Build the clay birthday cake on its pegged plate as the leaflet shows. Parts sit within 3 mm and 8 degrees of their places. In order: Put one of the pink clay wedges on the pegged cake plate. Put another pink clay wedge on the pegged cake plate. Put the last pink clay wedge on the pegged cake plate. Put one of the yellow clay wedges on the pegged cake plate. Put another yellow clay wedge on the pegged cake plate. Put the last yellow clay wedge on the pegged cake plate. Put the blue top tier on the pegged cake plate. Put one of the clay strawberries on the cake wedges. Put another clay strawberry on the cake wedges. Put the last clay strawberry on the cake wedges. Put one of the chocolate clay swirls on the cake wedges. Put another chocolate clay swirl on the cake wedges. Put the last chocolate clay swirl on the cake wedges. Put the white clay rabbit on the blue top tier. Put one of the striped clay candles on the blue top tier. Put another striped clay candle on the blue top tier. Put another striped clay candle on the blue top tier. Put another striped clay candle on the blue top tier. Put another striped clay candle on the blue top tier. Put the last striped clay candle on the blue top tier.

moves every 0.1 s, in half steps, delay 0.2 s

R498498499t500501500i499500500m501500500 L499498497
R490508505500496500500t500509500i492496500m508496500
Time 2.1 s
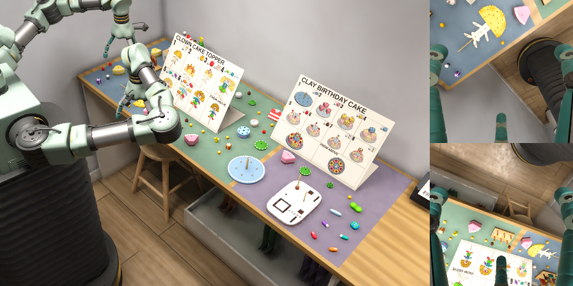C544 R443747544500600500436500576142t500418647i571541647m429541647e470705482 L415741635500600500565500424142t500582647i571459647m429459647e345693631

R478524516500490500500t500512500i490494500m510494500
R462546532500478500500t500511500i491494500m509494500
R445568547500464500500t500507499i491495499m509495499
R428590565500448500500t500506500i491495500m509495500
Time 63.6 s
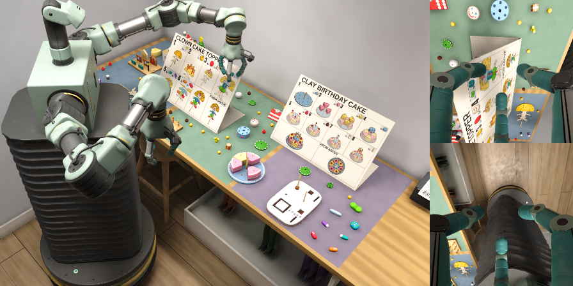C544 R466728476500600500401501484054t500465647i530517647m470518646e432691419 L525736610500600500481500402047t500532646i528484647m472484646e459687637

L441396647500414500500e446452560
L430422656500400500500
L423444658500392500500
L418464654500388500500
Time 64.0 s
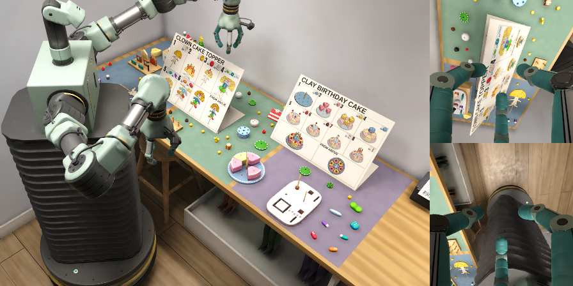C544 R466728476500600500401501484054t500465647i530517647m470518646e432691419 L519717629500600500514500401047t500532646i528484647m472484646e451678646

L417478650500386500500
L416490645500386500500
L416498639500386500500
L415504636500386500500
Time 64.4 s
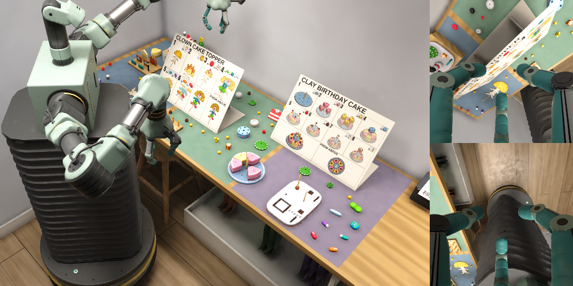C544 R466728477500600500401501484054t500465647i530517647m470518646e432691419 L507711652501600500565500424047t500532646i528484647m472484646e439677660

L414506634500386500500
L414510634500386500500
L412514633499386502500e429516557
L409518634499386502500e430516553
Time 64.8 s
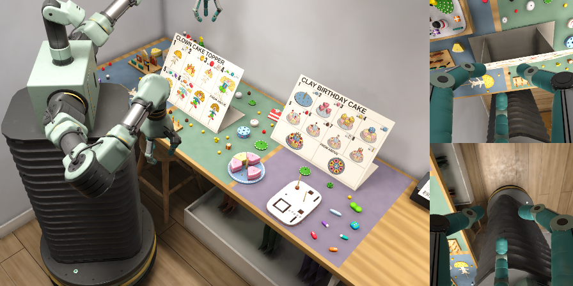C544 R466728477501600500401501484054t500465647i530517647m470518646e432691419 L495712672501600500596499473047t500532646i528484647m472484646e427680672

L407522636499386502500e432514547
L403528641500386500500e432522547
L398536643500388500500
L395546646500392500500
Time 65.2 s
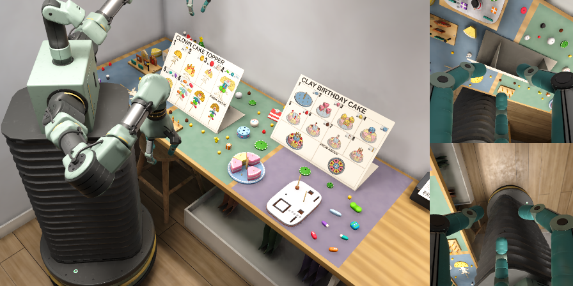C544 R466728477501600500401501484054t500465647i530517647m470518646e432691419 L482715693500600500595500531047t500532646i528484647m472484646e416682680

L393558646502402501500
L393570640502422501500
L393584633502446501500
L397600622500468500500
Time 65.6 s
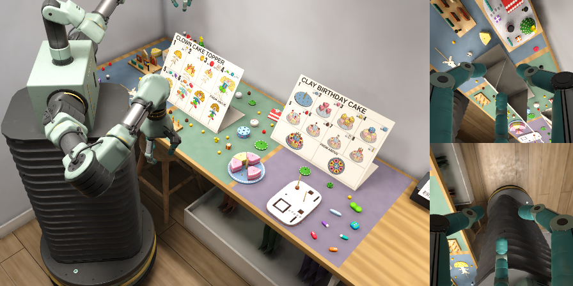C544 R466728477501600500401501484054t500465647i530517647m470518646e432691419 L467722714500600500565500576047t500532646i528484647m472484646e406689687

L400616612
L405630597
L411644584
L419654568502500501500
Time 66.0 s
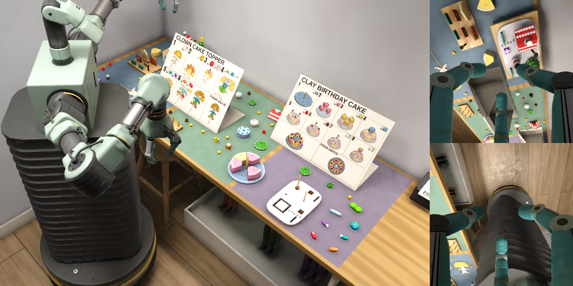C544 R466728477501600500401501484054t500465647i530517647m470518646e432691419 L452737733500600499550500587047t500532646i528484647m472484646e397699692

L427660554
L439660537
L451652522
L461638510
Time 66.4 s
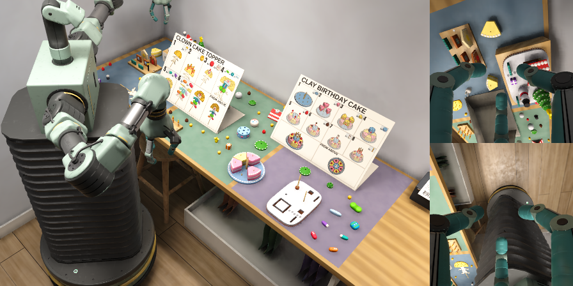C544 R466728477501600500401501484054t500465647i530517647m470518646e432691419 L440761744500600500550501587047t500532646i528484647m472484646e389711695

L467620504
L475596500
L479574499
L485546499
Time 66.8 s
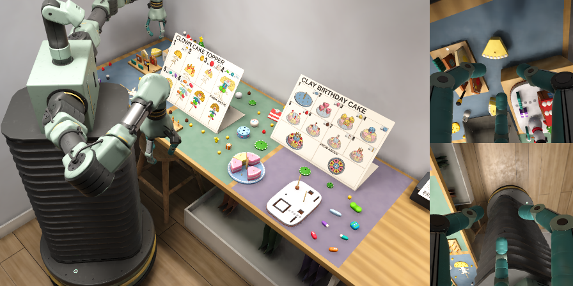C544 R466728477501600500401501484054t500465647i530517647m470518646e432691419 L435782746499600500550500587047t500532646i528484647m472484646e385717696

L492524499
hold
hold
hold
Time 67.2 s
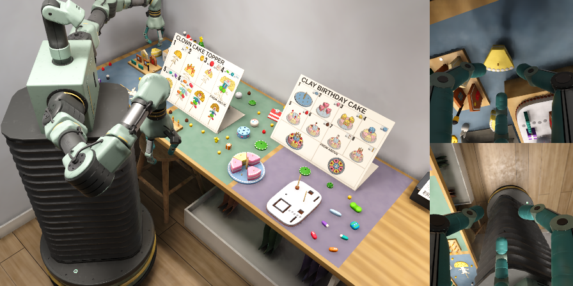C544 R466728477501600500401501484054t500465647i530517647m470518646e432691419 L433790746500600500550500587047t500532646i528484647m472484646e385718696

hold
hold
hold
L500494494
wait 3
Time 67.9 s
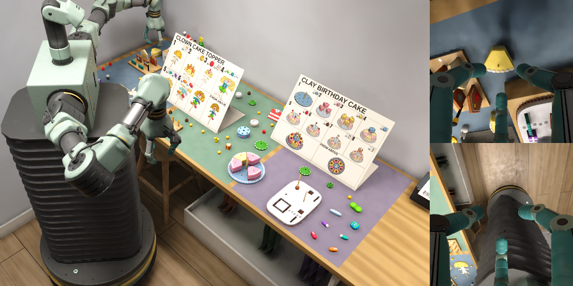C544 R466728477501600500401501484054t500465647i530517647m470518646e432691419 L433790746500600500550500587047t500532646i528484647m472484646e385718696

hold
L496508499497500501500
L491522501494502504500
L489538503494502506500
L489548503491502508500
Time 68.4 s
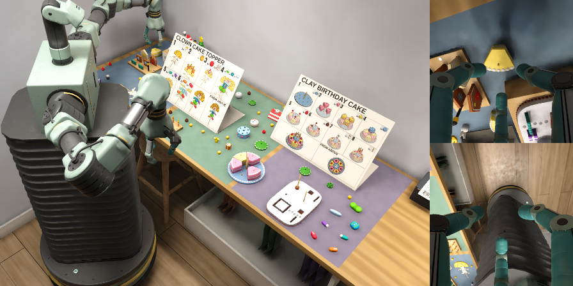C544 R466728477501600500401501484054t500465647i530517647m470518646e432691419 L433791746499600499550501587047t500532646i528484647m472484646e385718696

L491550501
L496548501
L496540499
L496532499
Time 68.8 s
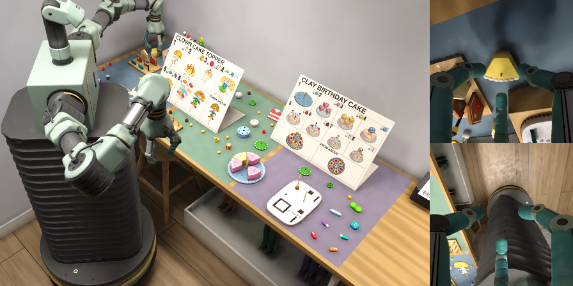C544 R466728477501600500401501484054t500465647i530517647m470518646e432691419 L431798746496600495550506586047t500532646i528484647m472484646e392721695

hold
hold
hold
L499498497
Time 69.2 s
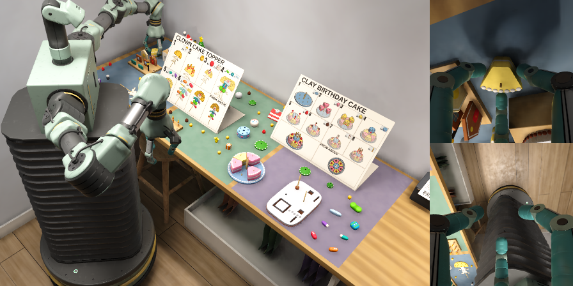C544 R466728477501600500401501484054t500465647i530517647m470518646e432691419 L431803746496600495550506586047t500532646i528484647m472484646e394723695

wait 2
Lt500496500i495502499m503501500
Lt500495500m504502500
Lt500495500i495503500
Lt500495500i496502500m504502500
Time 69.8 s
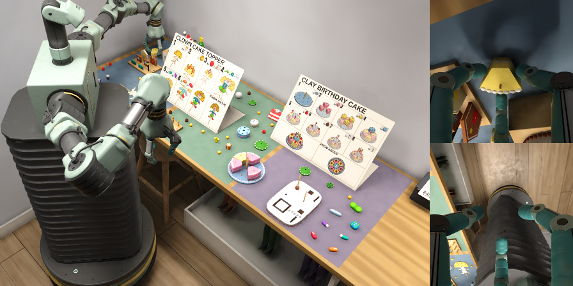C544 R466728477501600500401501484054t500465647i530517647m470518646e432691419 L431803746496600495550506586042t500529646i525485646m474485646e394723695

Lt500499500i500501500m501500500
Lt500496498i495503497m505503498
Lt500492497i489507495m510506496
Lt500489496i486508494m514508494
hold
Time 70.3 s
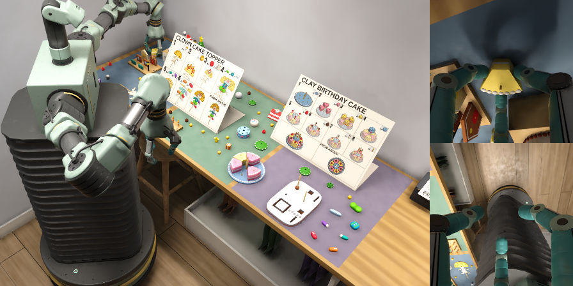C544 R466728477501600500401501484054t500465647i530517647m470518646e432691419 L431803746496600495550506586038t500527646i523486646m476486646e394723695

Lt500493498i491505497m508505497
hold
L499494497
L499478497t500493497
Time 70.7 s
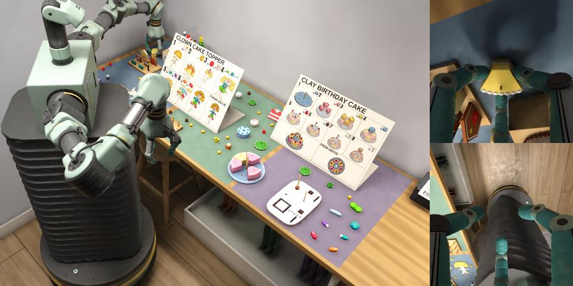C544 R466728477501600500401501484054t500465647i530517647m470518646e432691419 L431803746496600495550506586037t500526647i523487646m477487646e394723695

L499458497
L499426496
L500398494
L507366485
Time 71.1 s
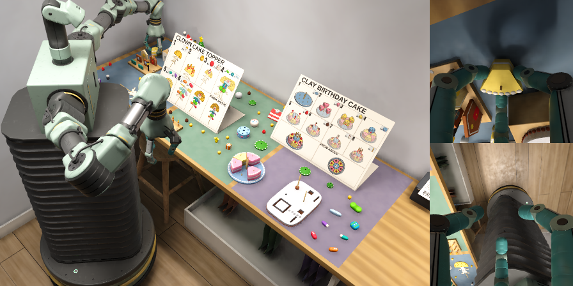C544 R466728477500600500401500484054t500465647i530517647m470518646e432691419 L431799746496600495550506586037t500526646i523487646m476487646e392721695

L514342477500502500500
L524326466500514500500t500491497i489507496m511506496
L533318456500530500500t500490496i488507495m512507495
L546318444501550498500t500489496i487508494
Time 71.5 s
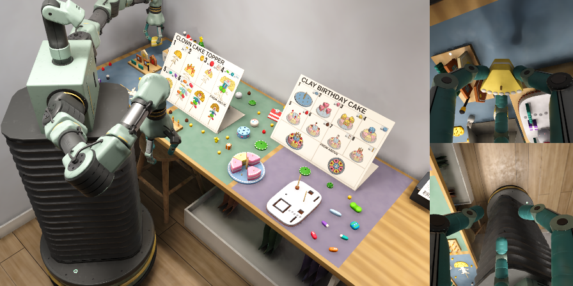C544 R466728477501600500401501484054t500465647i530517647m470518646e432691419 L433779744496600495552506585037t500526646i523487646m477487646e387715696

L556322432501566498500
L571332418503580499500m513507495e538424487
L583344407503590499500e552418483
L593366390502596501500
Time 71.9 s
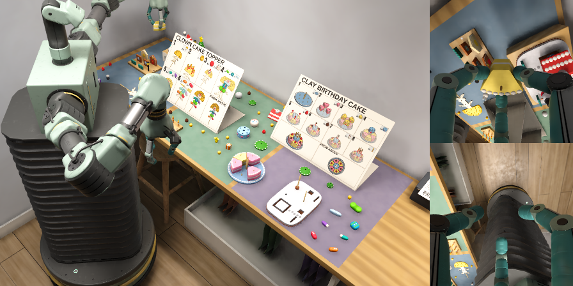C544 R466728477500600500401500484054t500465647i530517647m470518646e432691419 L441753736496600497574505568036t500526646i522487646m477487646e388708695

L598388374502598501500t500493498i492505497m508505497
L591412353499598502500
L577430338499598502500
L548446322499592502500t500491497i490506496m510506496
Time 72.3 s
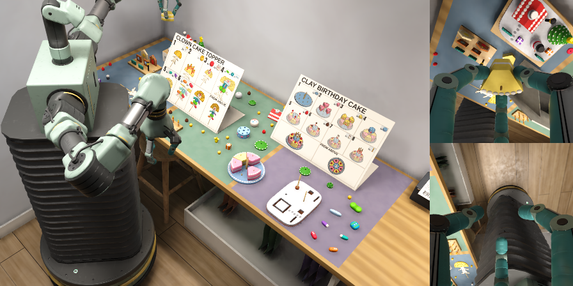C544 R466728477501600500401501484054t500465647i530517647m470518646e432691419 L456735719496600500597504524037t500527646i522487646m476487646e396697692

L521464315499584502500t500490496i489506495m511506495
L491500316499570502500t500489496i488507495m513507495
L468540327499552502500
L454588352499532502500
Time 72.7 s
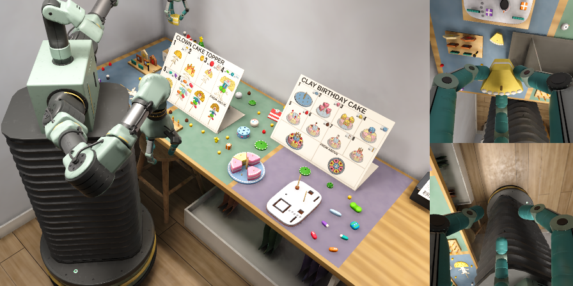C544 R466728477500600500401500484054t500465647i530517647m470518646e432691419 L462729693495600503598505479037t500526646i522487646m477487646e398693691

L450624378498516499500
L450642408
L454648430
L457636450
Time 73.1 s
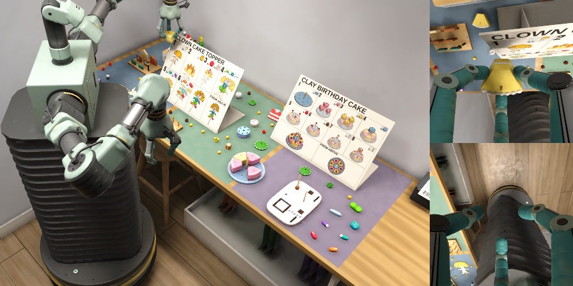C544 R466728477501600500401501484054t500465647i530517647m470518646e432691419 L456744673495600505594506465036t500526646i522487646m477487646e395702693

L464622463
L471598472
L480576479
L485550487498500499500
